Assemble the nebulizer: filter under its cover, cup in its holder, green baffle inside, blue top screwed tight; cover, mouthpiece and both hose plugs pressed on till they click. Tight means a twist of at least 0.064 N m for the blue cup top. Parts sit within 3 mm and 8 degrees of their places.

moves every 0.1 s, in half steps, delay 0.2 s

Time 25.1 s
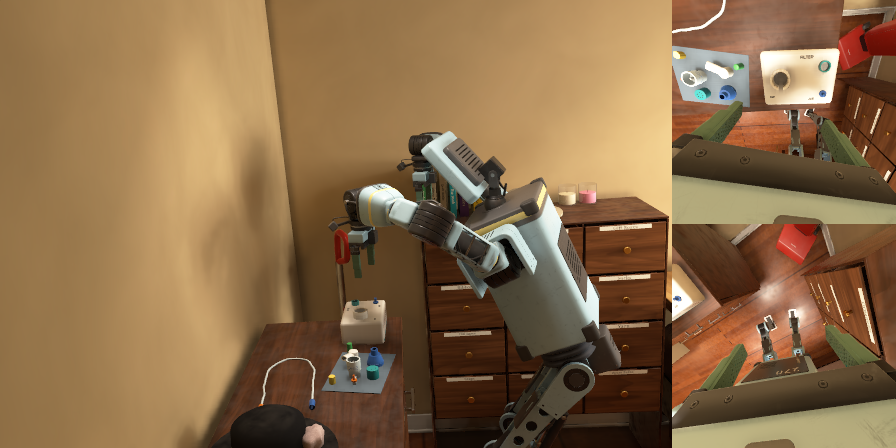C515 R569627788499600499540501592110e613600848 L507651701500600500540500592110e548602639

hold
hold
hold
hold
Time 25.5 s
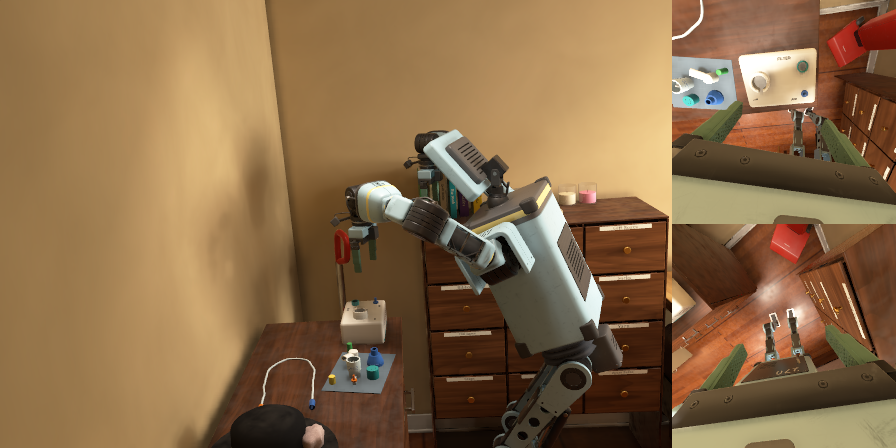C515 R572627792499600499543501590110e616600850 L507651707500600500542500591110e547602642

hold
hold
hold
L491508482500500500460
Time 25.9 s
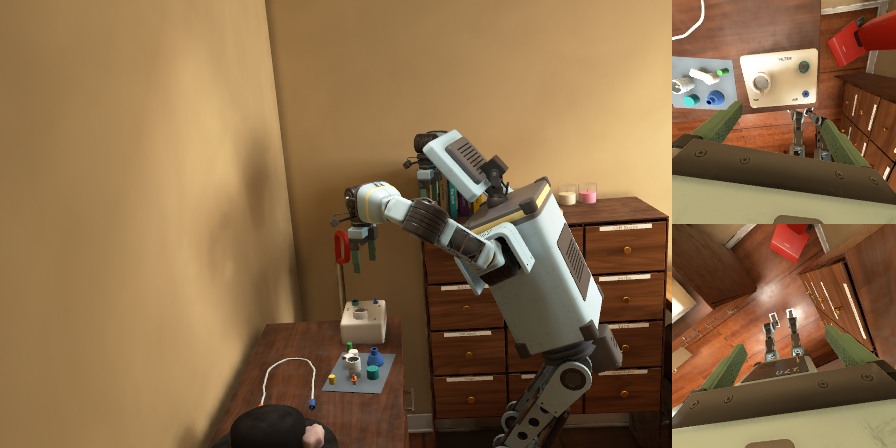C515 R572627792499600499543501590110e616600849 L507651707500600500542500591110e547602642

L482514459500500500460
L473522435500500500460
L465528418500502500460
L460532410500502500460
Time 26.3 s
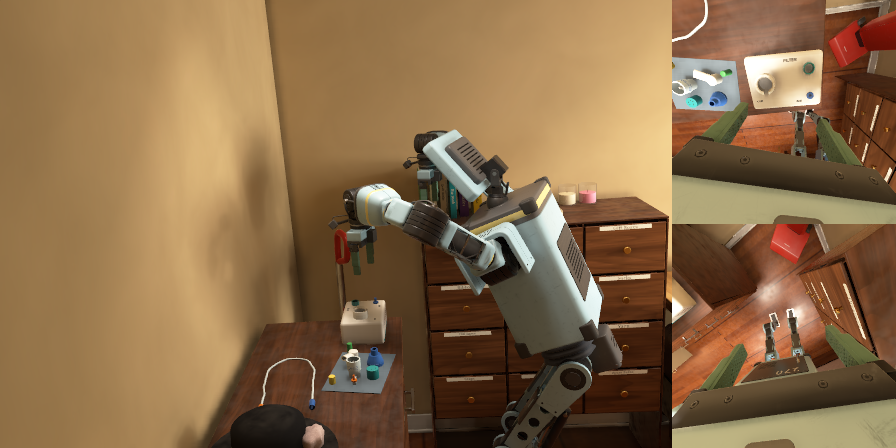C515 R572627792499600499543501590110e616600850 L505653701500600500542500591081e548606636

L459532408500500500474
L460532407
L459532405498502501500
L459532405
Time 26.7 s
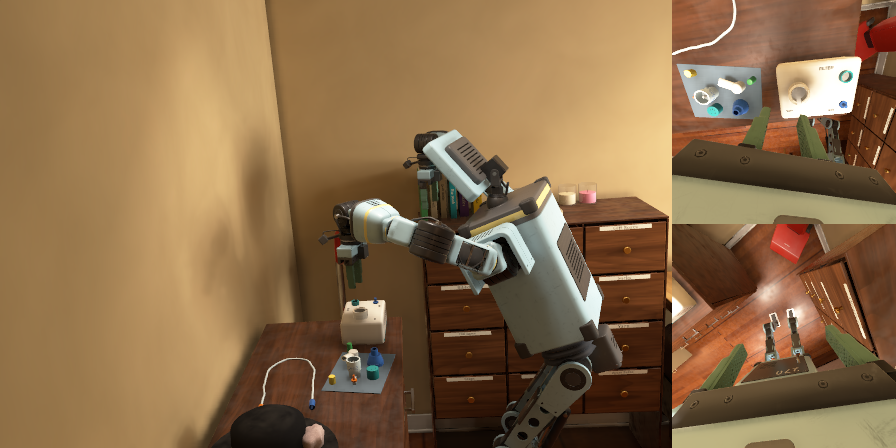C515 R572627792499600499543501590110e616600850 L496660682500600501543499590034e550616626

L460534407
L460534407
L458532406
L458530406
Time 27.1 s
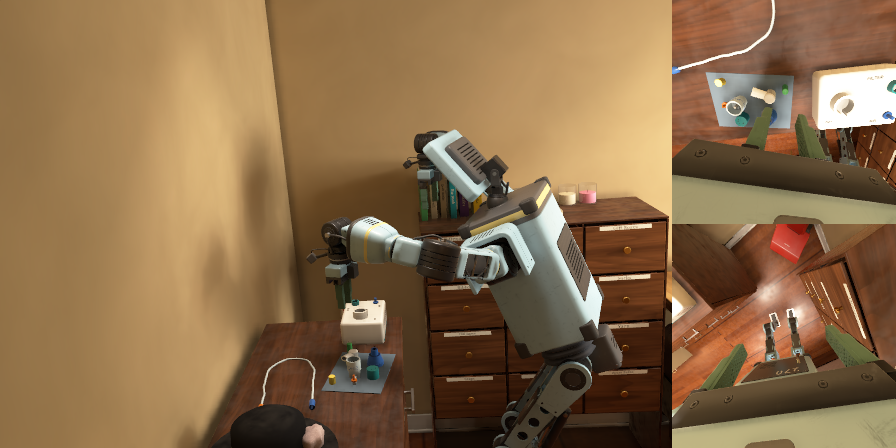C515 R572627792499600499543501590110e616600850 L488667661500600500544500590034e552625620

L459532408
L460532410498502501500
L464532417
L475534443
